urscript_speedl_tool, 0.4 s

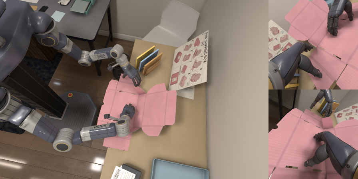R 2 956 263, -10 99 9, 38 -5 92, 96, tips 16 -10 123, 21 106 124, 5 105 126, -13 107 122, -28 104 102. L 36 911 485, 5 100 -9, -80 9 59, 96, tips 15 12 123, 21 -106 124, 4 -106 125, -13 -107 122, -28 -104 102. Base. Camera 1753, 6 91 42, 100 -7 0

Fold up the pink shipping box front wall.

speedl(in_tool([-0.002, 0.007, -0.024, -0.08, -0.03, -0.02]), a=5) # right
rq_move(1) # right
set_thumb([-0.002, 0.001, -0.001]) # right
set_index([0.000, 0.000, 0.000]) # right
set_middle([-0.002, 0.002, -0.001]) # right
set_ring([0.000, 0.000, 0.000]) # right
set_little([0.000, 0.000, 0.000]) # right
speedl(in_tool([-0.001, -0.001, 0.001, 0.00, 0.00, 0.00]), a=5) # left
rq_move(0) # left
set_thumb([0.000, 0.000, 0.000]) # left
set_index([0.000, 0.000, 0.000]) # left
set_middle([0.000, 0.000, 0.000]) # left
set_ring([0.000, 0.000, 0.000]) # left
set_little([0.000, 0.000, 0.000]) # left
set_base([0.000, 0.000, 0.000])
